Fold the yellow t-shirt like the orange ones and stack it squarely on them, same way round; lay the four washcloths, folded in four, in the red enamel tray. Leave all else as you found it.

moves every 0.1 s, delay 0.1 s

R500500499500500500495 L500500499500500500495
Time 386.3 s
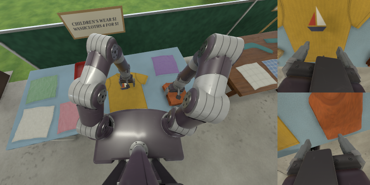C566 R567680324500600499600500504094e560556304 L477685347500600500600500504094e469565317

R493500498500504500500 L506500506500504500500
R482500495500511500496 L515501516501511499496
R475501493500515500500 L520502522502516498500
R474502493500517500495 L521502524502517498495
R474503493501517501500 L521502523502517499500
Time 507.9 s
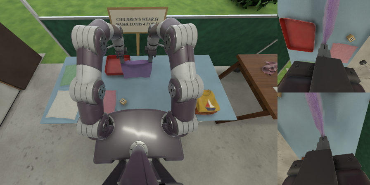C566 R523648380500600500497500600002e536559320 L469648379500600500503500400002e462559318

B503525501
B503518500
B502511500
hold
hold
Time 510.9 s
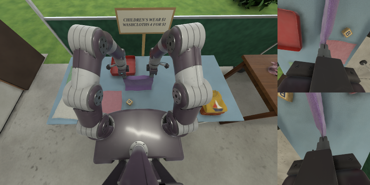C566 R526666357500600499498500600002e536555314 L472666356500600500502500400002e463555312

R500517519 L499518519
R500518519 L499518520
R500518519 L500518520
R500518520 L500518519
R499518520 L500517519
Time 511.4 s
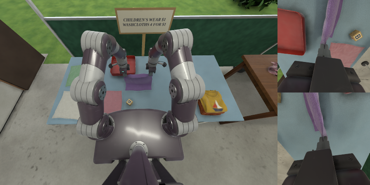C566 R526675367500600499498501600002e535565323 L472675366500600499502499400002e464566321

R499518519 L500517519
R500517518 L500518518
R500517518 L499518518
R499517518 L499517519
R499518518 L500518519
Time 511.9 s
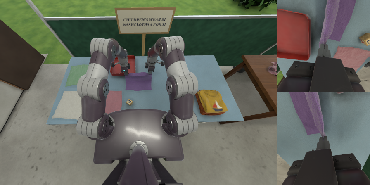C566 R526685378500600500498500600002e535577331 L472685377500600500502499400002e464578329

R500517518 L500517517
R500510511 L500510510
R500503503 L500503503
hold
hold
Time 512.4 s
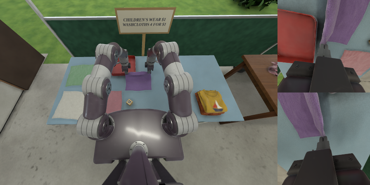C566 R525691385500600500498500600002e534586335 L471691384500600500502500400002e464587333

hold
hold
R501508492 L500508493
R501517485 L501517487
R501521481 L501521484
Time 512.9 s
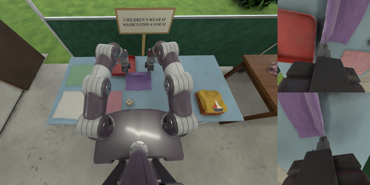C566 R526693384500600500498500600002e534586335 L471693383500600500502500400002e464587333

R502520480 L501520483
R502518480 L501517483
R501516480 L501516481
R501516479 L500515480
R501515479 L500514481
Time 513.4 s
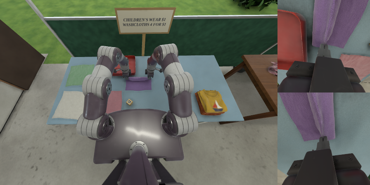C566 R526703374500600500498500600002e534588335 L472703374500600500502500400002e466590333

R501514480 L501514481
R501514482 L501514482
R501514483 L501513484
R501513485 L500512486
R501512486 L500512487
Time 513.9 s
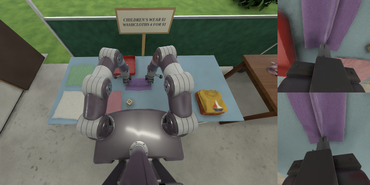C566 R527711364500600500498500600002e533591334 L472710365500600500502500400002e467592332

R501511488 L501511489
R501507492 L501507493
L500502497
hold
hold
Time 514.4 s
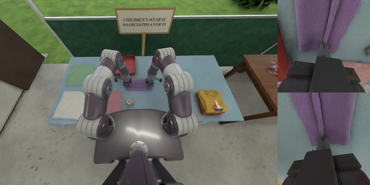C566 R527715360500600500498500600002e533593334 L473714361500600500502500400002e468594332

R500500497500500499514 L499501496500500500514
R500500494500500499521 L499501492500500500522
R500500493 L500501492
R500500493500500500507 L500500493500500501508
R500500494 L500500493
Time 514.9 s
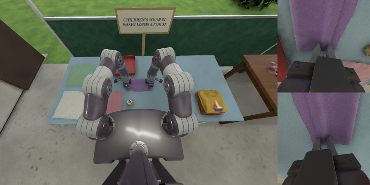C566 R527715358500600500498500600030e532592334 L473715359500600500502500400032e468593332

R500500495500500500508 L500500494500500500508
R500500495 L500500495
R500499496 L500499496
R500494497 L501494497
R500488497500500500504 L501488497500500500504
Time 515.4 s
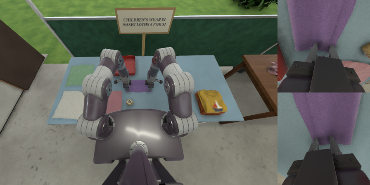C566 R527715356500600500498500600038e532592333 L473714356500600500502500400040e468592331

R500479497 L500480498
R500474498 L500476498
R500482499 L500483499
L500494499
hold
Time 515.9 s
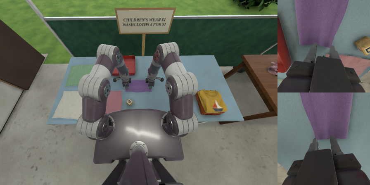C566 R527705355500600500498500600042e532583331 L473705356500600500502500400044e468584329

hold
R505496498500502500500 L506496501500493500500
R509493497500503500500 L512492504500486500500
R511491497500504500500 L515492505500483500500
R511492497500504500500 L515493504500482500500
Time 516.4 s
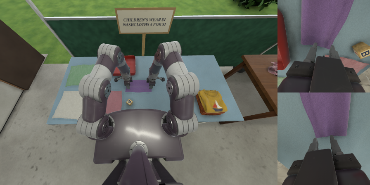C566 R530704355500600500501500600042e534581330 L476703357500600500515500401044e469583328

R511491497500504500500 L514494504500482500500
R511492497500504500500 L513494505500482500500
R511492497500504500500 L513495505500483500500
R511493497500504500500 L513495504500483500500
R510493496500504500500 L512497503500483500500
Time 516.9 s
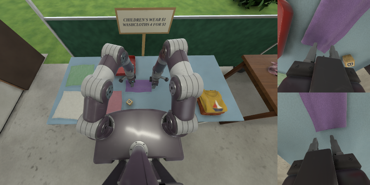C566 R536699353500600500508500600042e538577328 L483700360500600500547500412044e474582327

R510493496500504500500 L512497503500482500500
R510493497500504500500 L511498504501482499500
R510493497500503500500 L511499503501483499500
R510494496500503499500 L511500503500483500500
R511494496500504499500 L510501503500483500500
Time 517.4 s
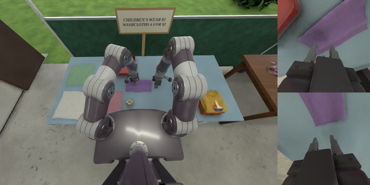C566 R541695352500600500515500599042e542573327 L490699362500600500573500431044e477583327

R510495496500504500500 L510502503500483500500
R510495496500504500500 L511502503500483500500
R510495496500504500500 L511503503500483500500
R510495495500504500500 L510504504500482500500
R510496495500504500500 L509506502500482500500
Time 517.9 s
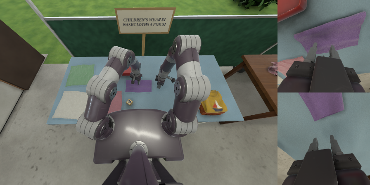C566 R546693350500600500522500597042e546570325 L495701364500600500591500458044e480586327

R510495495500504500500e507498492 L509505503501483499500
R510495495500504500500e506498492 L507506502501483499500
R510495494500504500497e506496494 L506506501500482500500
R509495496500504499500 L504507501500482500500
R508497496500503499500 L502509500500484500500
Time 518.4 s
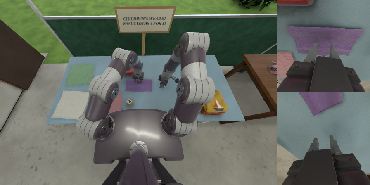C566 R552688348500600500530500595039e550566322 L499702366500600500600500490044e483589327

R508496495500502500500 L501513500500490500500
R508495494 L500516499
R507496494 L500518499
R506497495 L500518499
R504497496 L500514499
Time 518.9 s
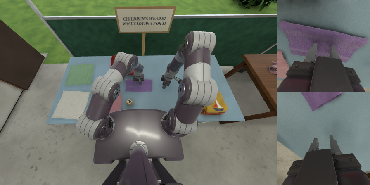C566 R556686346500600500532500595039e553564320 L500710366500600499600500502044e484595329

R503498497 L499510499
R502499498 L499506500
L500504500
R500500499
hold
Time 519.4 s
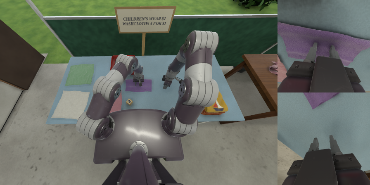C566 R557685345500600500532500595039e554563319 L500713366500600500600500502044e484599330

L499503499
hold
L499503499500500500492
hold
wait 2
L500503499500500500496
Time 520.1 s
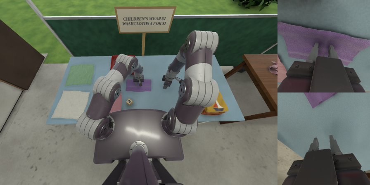C566 R557685345500600500532500595039e554563319 L500713366500600500600500502037e484599330

hold
L499503499500500500494
hold
L499503499500500500495
hold
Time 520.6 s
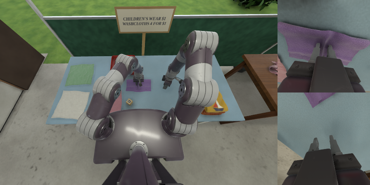C566 R557685345500600500532500595039e554563319 L500713366500600500600500502023e484599330

L499503499500500500494
hold
L499503499500500500495
hold
L500503498500500500493
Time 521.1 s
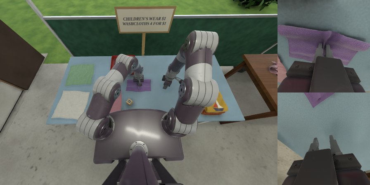C566 R557685345500600500532500595039e554563319 L500713367500600500600500502014e484599330

L500503499500500500493
hold
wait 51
L499498498
L499493498
L500489499500500500495
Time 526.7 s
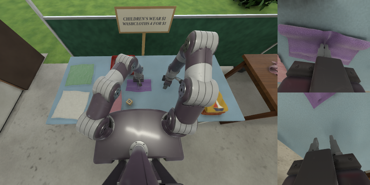C566 R557685345500600500532500595039e554563319 L500713366500600500600500502003e484599329

L500487499
L500487499
L500488499
L500493499
hold
